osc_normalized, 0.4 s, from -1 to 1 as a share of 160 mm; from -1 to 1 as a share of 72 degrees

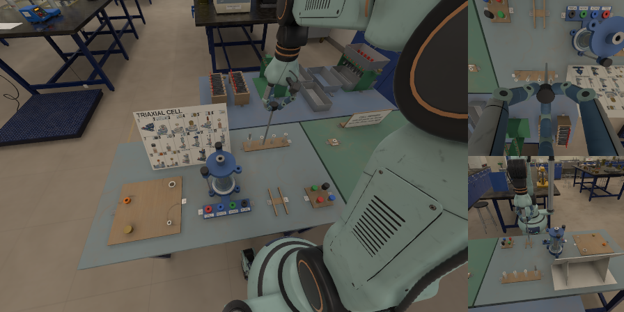R 457 -7 383, 0 -1 -100, 49 87 0, 23, tips 0 -20 146, 16 9 146, -17 10 146. Base. Camera 41 198 718, 56 -9 -82, -16 -99 0

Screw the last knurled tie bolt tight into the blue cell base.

[-0.314, 0.440, 0.206, 0.000, 0.000, 0.000, 0.88, 0.000, 0.000, 0.000, 0.000, 0.000, 0.000, 0.000, 0.000, 0.000, 0.000, 0.000, 0.000]
